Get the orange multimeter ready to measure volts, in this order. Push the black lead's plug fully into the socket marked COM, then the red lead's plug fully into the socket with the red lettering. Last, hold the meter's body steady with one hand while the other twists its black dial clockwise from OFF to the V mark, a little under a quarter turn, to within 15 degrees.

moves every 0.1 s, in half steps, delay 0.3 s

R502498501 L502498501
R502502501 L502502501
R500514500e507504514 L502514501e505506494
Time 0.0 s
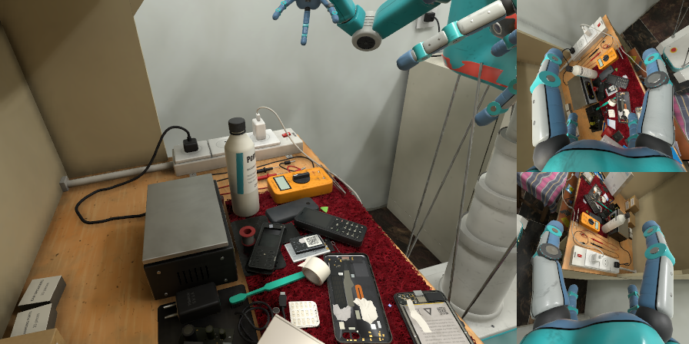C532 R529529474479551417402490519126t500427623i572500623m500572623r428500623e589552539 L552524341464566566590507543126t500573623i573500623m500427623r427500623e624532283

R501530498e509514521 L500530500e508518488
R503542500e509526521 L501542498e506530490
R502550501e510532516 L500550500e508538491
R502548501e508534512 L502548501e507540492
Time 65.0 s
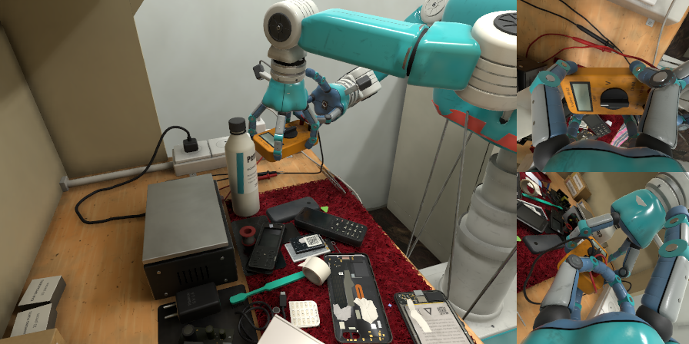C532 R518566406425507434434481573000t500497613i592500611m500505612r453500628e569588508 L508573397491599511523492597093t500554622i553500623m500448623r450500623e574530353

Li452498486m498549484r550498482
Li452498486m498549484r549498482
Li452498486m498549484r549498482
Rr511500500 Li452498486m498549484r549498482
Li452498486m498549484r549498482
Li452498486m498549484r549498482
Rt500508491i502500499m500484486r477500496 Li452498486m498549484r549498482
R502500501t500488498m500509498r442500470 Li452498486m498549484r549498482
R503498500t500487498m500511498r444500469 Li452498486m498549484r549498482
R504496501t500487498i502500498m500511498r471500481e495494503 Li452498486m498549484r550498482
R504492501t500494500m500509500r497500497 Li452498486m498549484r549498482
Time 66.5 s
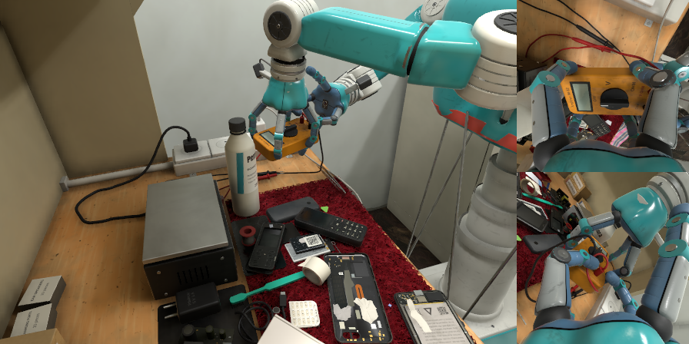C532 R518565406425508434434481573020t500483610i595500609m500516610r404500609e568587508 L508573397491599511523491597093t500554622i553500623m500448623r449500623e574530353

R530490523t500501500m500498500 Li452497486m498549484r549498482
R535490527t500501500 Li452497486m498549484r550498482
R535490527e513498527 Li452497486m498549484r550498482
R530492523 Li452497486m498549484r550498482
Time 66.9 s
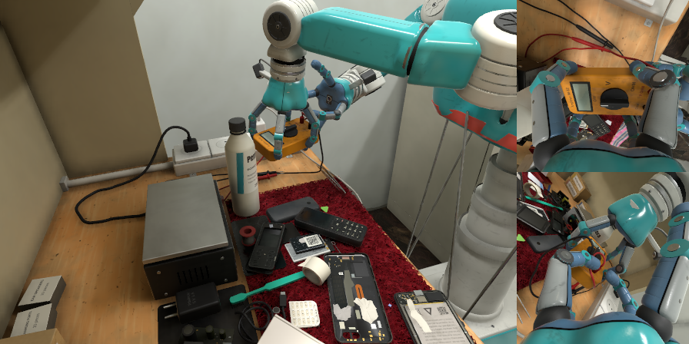C532 R522563409425507434434481573014t500486611i597500608m500514611r405500610e570588511 L508573397491599511523491597093t500554622i553500623m500448623r449500623e574530353

R518494516 Li452497486m498549484r549498482
Ri500500499 Li452497486m498549484r549498482
Li452497486m498549484r549498482
Ri501500499 Li453497486m498549484r550497482
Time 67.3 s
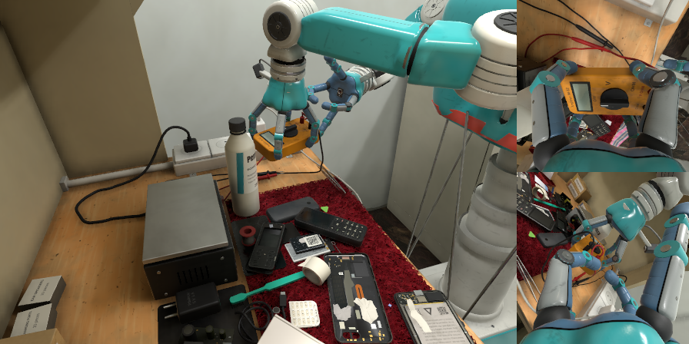C532 R528562414425507434434481573012t500487611i596500609m500513611r405500609e572588516 L508573397491599511523491597093t500554622i553500623m500448623r450500623e574530353

R501498498502500501500t500496500m500505500 L503498500500502500500i453497486m498549484r550497482
R507502492509504502500t500487501m500513500 L504506498496508499500i453497486m498549484r549497482
R512508486517508502500t500481502m500521504 L507518492491514498500i453497486m498549484r549497482
R515512479524510502500t500481507m500525512 L509528489490520497500i453497486m498549484r549497482
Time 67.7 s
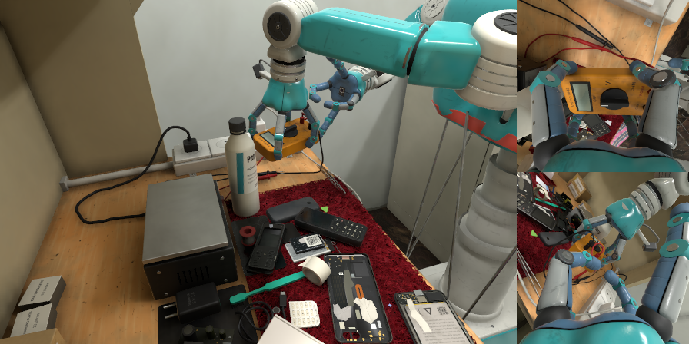C532 R528562415425507434434481573012t500487611i596500608m500513611r405500609e572587516 L508573397491599511523491597093t500554622i553500623m500448623r449500623e574530353

R517514475530514505500t500475510m500528511 L510534488487524497500i453497486m498549484r550497482
R518514473533514505500t500476508m500527507e471500430 L510534488487524497500i453497486m498549484r550497482
R519514474531514503500t500478504m500521502e474496430 L511534491487522497500i453497486m498549484r549497482
R519516474531516503500e479496426 L509532492490518497500i453497486m498549484r549497482
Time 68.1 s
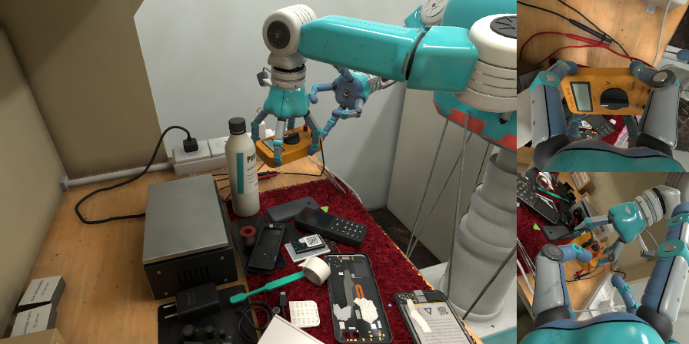C532 R530565411421515440439469573056t500466616i597500608m500536619r405500609e568589506 L510579395495600506534496594093t500554622i553500623m500448623r449500623e575532354

R519516474533516505500t500493500e483496425 L507528495491514498500
R521516473533514505500t500497500e487494426 L505524497494510500500
R518516473531514503500e490492428 L504520498497506500500
R515512479526512501500 L504514498498504499500
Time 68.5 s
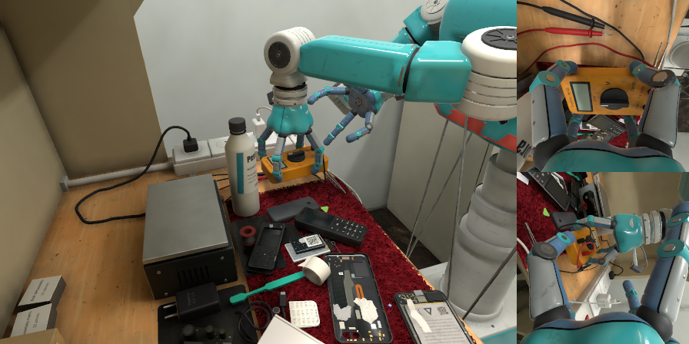C532 R534569406414525455449450570105t500441623i596500608m500560623r405500609e563588490 L512587393497600498548503587093t500554622i553500623m500448623r449500623e575535356

R513508485520508501500 L504510501498504499500
hold
R503498497503502500500
hold
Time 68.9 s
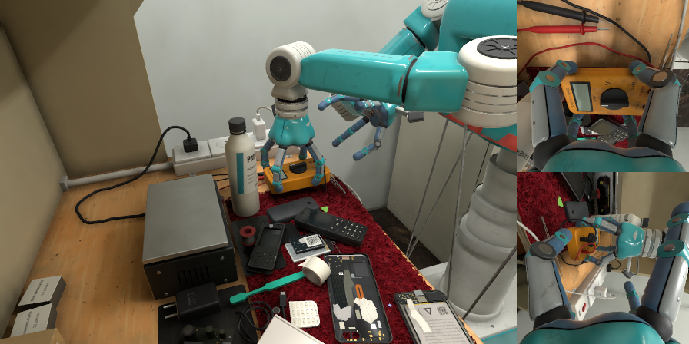C532 R537573401410532470456435562108t500439623i596500608m500561623r405500609e562586478 L512591392498600495553505585093t500554622i553500623m500448623r449500623e575538356

hold
hold
hold
L500504500
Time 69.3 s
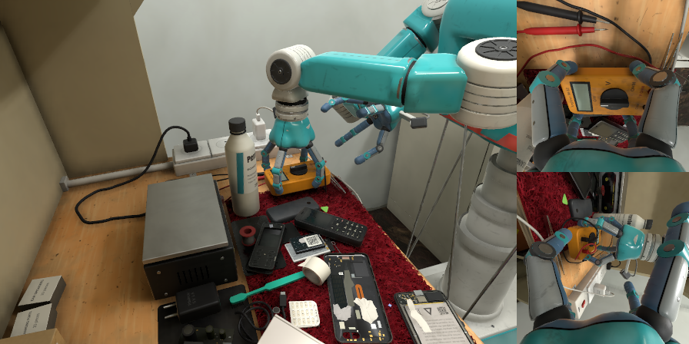C532 R538573400410533472457433561108t500439623i596500608m500561623r405500609e562586476 L512592393498600495553505585093t500554622i553500623m500448623r449500623e575538356

L500510500500502500500
L498510499500506500500
L496506499500508500500
L493506499500508500500
L493504499499508502500
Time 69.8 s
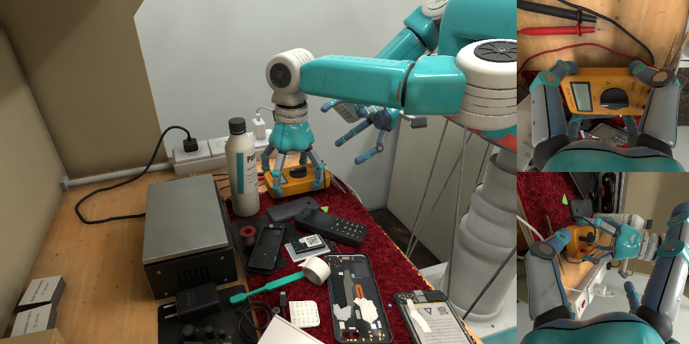C532 R538573400410533472457433561108t500439623i596500608m500561623r405500609e562586477 L512594392498600495555505583093t500554622i553500623m500448623r449500623e575539357

L494502498499506502500
L496504499500504500500
L499506502
L500508500
